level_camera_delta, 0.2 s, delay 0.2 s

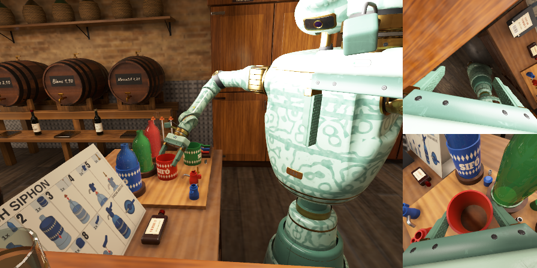R -169 438 928, -47 71 -53, -76 -1 65, 88. L 191 122 273, 0 100 0, -56 0 83, 110. Base. Camera 531, -1 33 95, 100 4 0

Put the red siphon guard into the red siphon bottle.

R500441500500500500490 L500500500
